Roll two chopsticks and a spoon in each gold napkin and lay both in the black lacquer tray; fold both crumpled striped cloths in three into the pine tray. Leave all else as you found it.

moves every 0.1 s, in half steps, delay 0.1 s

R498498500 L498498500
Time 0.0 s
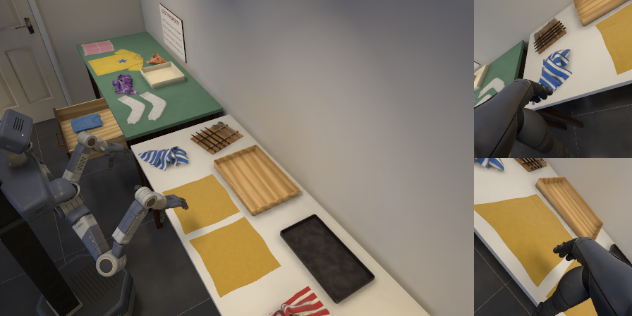C541 R427800498500600500566500575096t515488623i521606624m504606625r487607622l472604602e374802435 L350792575500600500434500425096t515512623i521394624m504394625r487393622l472396602e304793507

B502500499
B508501496
B517501492
R499500504 L499502504 B527502488
B535502484
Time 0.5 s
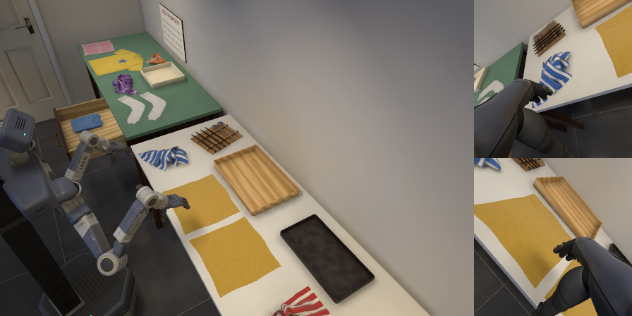C541 R429800499500600500567500574096t515488623i521606624m504606625r487607622l472604602e376801437 L353792577500600500433500426096t515512623i521394624m504394625r487393622l472396602e306793510

B541503480
B547503477
B552503475
B557503473
B560503472
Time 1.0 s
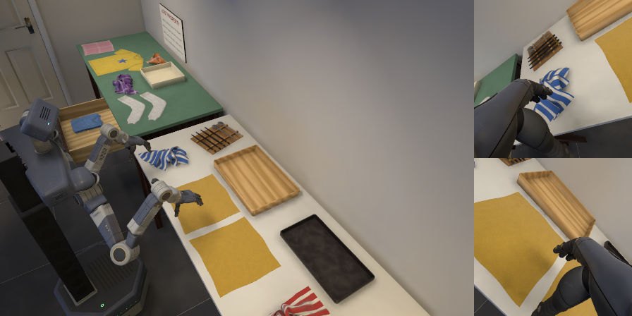C541 R445800506500600500573500568096t515488623i521606624m504606625r487607622l472604602e385802448 L375792590500600500427500432096t515512623i521394624m504394625r487393622l472396602e321793525

B562503471
B563503470
B563503470
B561503471
B558504472
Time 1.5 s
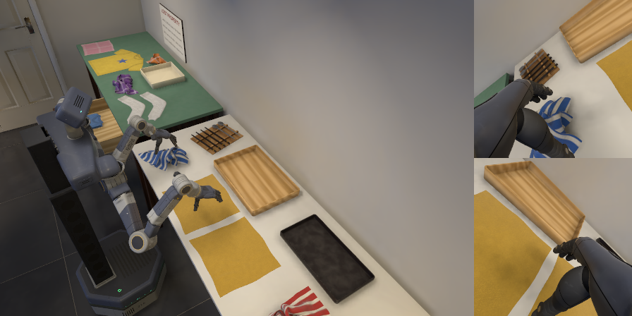C541 R467800513500600500580500560096t515488623i521606624m504606625r487607622l472604602e401802461 L407792604500600500420500440096t515512623i521394624m504394625r487393622l472396602e346793546

B554504474
B549503477
B543502480
B536502483
B529502486
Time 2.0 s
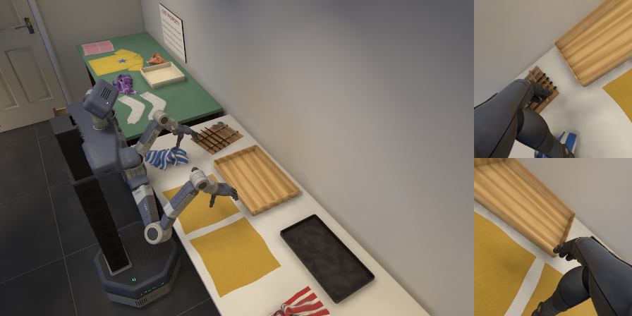C541 R485800517500600500585500552096t515488623i521606624m504606625r487607622l472604602e415802472 L434793613500600500415500448096t515512623i521394624m504394625r487393622l472396602e368793561

B521502490
B512501494
hold
hold
hold
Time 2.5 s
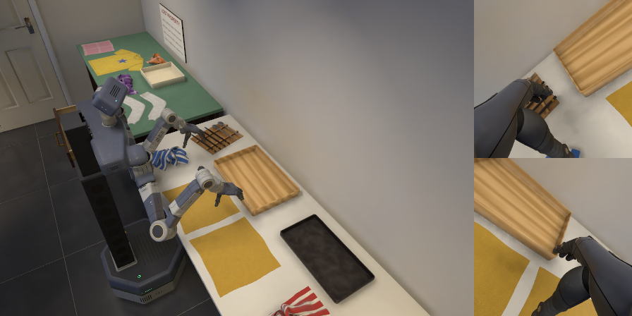C541 R490800518500600500587500550096t515488623i521606624m504606625r487607622l472604602e420802475 L441792615500600500413500450096t515512623i521394624m504394625r487393622l472396602e376793566

hold
hold
L503500509t500495501i500505501m500506500r500506500l500504502
L503500517t500489501i500512501m500512500r500512500l500509505
L509504530500498500500t500488501i500513501m500512500r500512500
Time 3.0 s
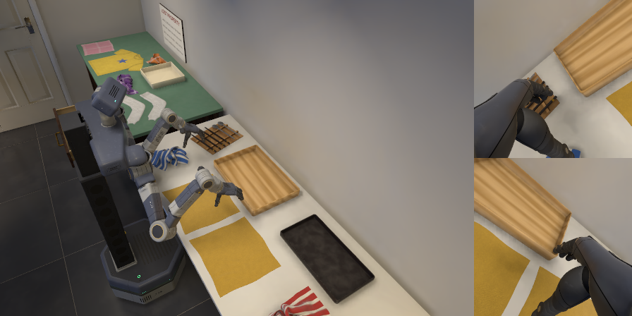C541 R490800518500600500587500550096t515488623i521606624m504606625r487607622l472604602e420802475 L441792616500600500413500450096t515509624i521398625m504397625r488397622l472398604e376793566

L515506543500496500500t500487500i500511500m500512500r500512500l501506503
L521508556500494500500t500488500i500511500m500512500r500512500l501509503
L527508568500494498500t500488500i500511500m500512500r500512500l501510502
L532510576500494498500t500487500i500511500m500512500r500512500l500510501
L533512583500494498500t500489500i500511500m500512500r500512500l500513500e546486540
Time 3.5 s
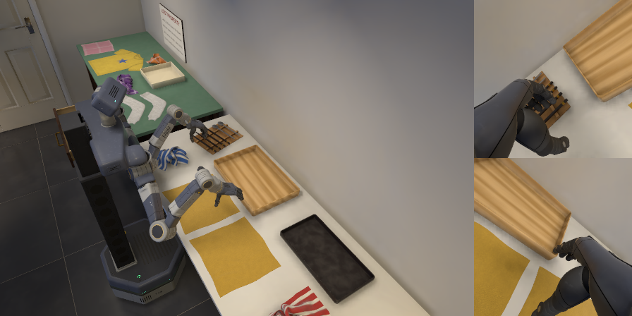C541 R490800518500600500587500550096t515488623i521606624m504606625r487607622l472604602e420802475 L448795630500600500416500446056t515489624i521418626m504417625r488417622l473414609e384791572

L534514587500492500500t500490500i500512500m500512500r500512500l500512500e545484544
L535514589500492500500t500492500i500506500m500505500r500505500l500510500e546486552
L537514592500492498500t500498500i500505500m500504500r500504500e545486558
L537516592500492498500t500497500m500502500e541488560
L535516589500492498500t500497499i500504499l500501500e536490563
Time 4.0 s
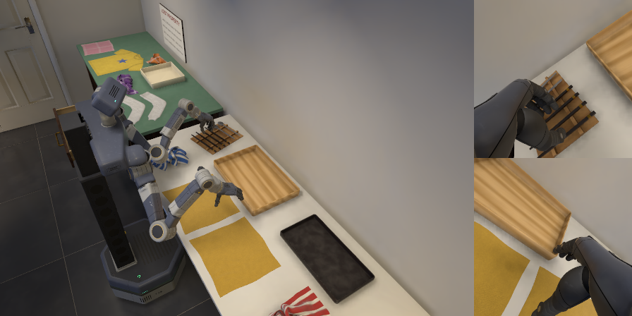C541 R489800518500600500587500550096t515488623i521606624m504606625r487607622l472604602e420802475 L458799654499600500420499441032t515477625i521431626m504430625r488430622l473428609e397787586

L536516585500492498500t501486497i500508498m500504499e530492562
R496498499 L534516577500494498500t500499500i500499500m500501500e526490559
L529518568500494498500i500497501e521490552
L526518559500494498500
L522516550502496498500m500499500
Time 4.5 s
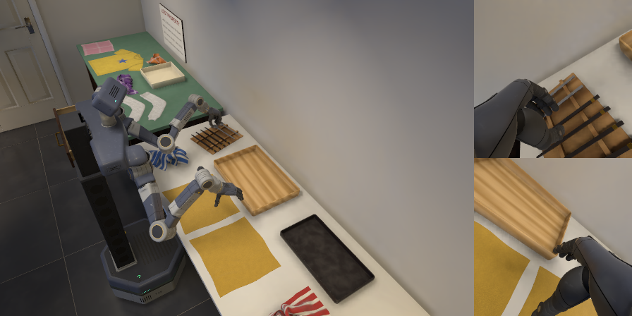C541 R489800517500600500587500550096t515488623i521606624m504606625r487607622l472604602e420802475 L468804675500600499424499435026t515473624i521432625m504432625r488431622l473429609e405784602

L520518540502496498500
L517520533500496500500
L515524533500496500500
L517526533
L515528529500498498500
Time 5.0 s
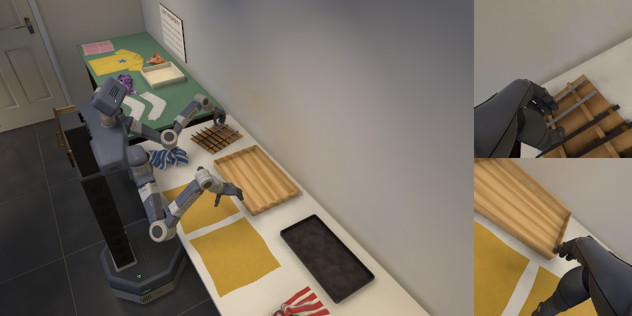C541 R489800517500600500587500550096t515488623i521606624m504606625r487607622l472604602e420802475 L474810685499600500426499433028t515474624i521432626m504432625r488431622l473429609e408784612

L513528529500496498500
L512528526
L512526522500498500500
L511524520500498500500
L507520517
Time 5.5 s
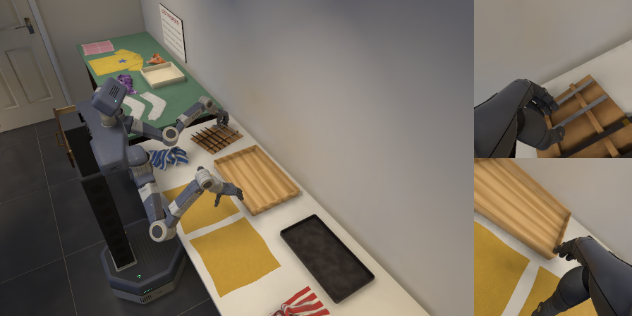C541 R489800517500600500587500550096t515488623i521606624m504606625r487607622l472604602e420802475 L478818692499600499427499431028t515474624i521432626m504432625r488431622l473429609e408785619

L502514511
L501506506500498498500
L499502504
L498500502
hold
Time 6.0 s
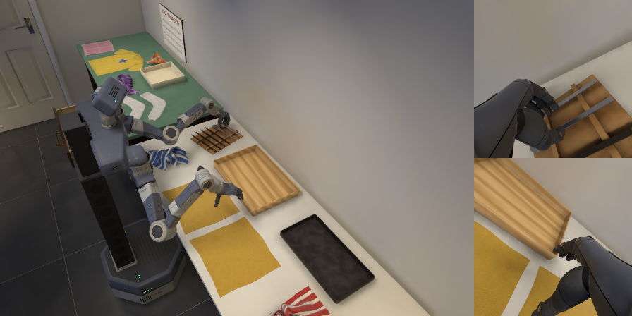C541 R489800517500600500587500550096t515488623i521606624m504606625r487607622l472604602e420802475 L480821695500600500428500430028t515474624i521432626m504432625r488431622l473429609e408786622

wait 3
L494498501
hold
L496498499
hold
hold
L498504500
L496512499e500500498
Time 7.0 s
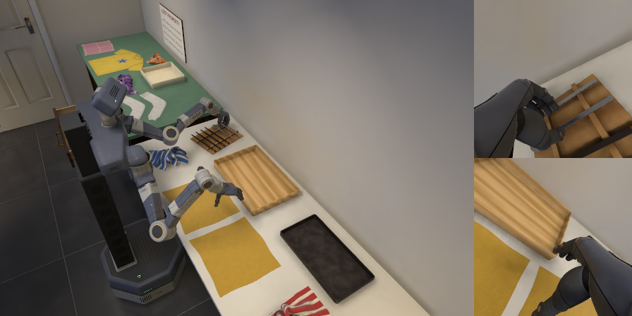C541 R489800517500600500587500550096t515488623i521606624m504606625r487607622l472604602e420802475 L479821695500600500428500430028t515474624i521432626m504432625r488431622l473429609e408786622

L496524499
L496530499
L496532499
L494532497
L496524497
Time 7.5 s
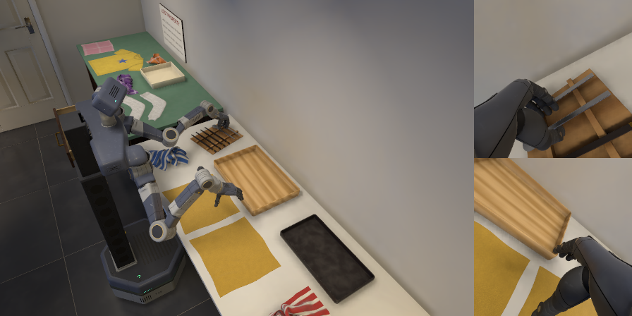C541 R489800517500600500587500550096t515488623i521606624m504606625r487607622l472604602e419802475 L479827694500600500428500430028t515474624i521432626m504432625r488431622l473429609e407788621

L496516499
L496508501
hold
hold
Lt500496500i500505500m500504500r500504500l500504500
Lt500495500i500506500m500505500r500505500l500505500
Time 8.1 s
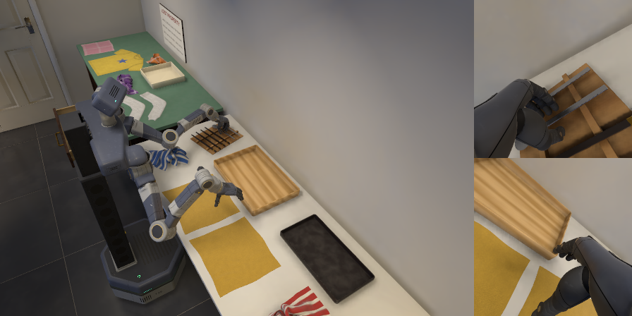C541 R489800517500600500587500550096t515488623i521606624m504606625r487607622l472604602e419802475 L478831694500600500428500430028t515474624i521432626m504432625r488431622l473429609e406791621

Li500506500m500505500r500505500l500505500
Lt500496500i500506500m500505500r500505500l500505500
Lt500496500i500506500m500505500r500505500l500505500
Lt500496500i500507500m500505500r500505500l500505500
Lt500496500i500507499m500505500r500505500l500505500
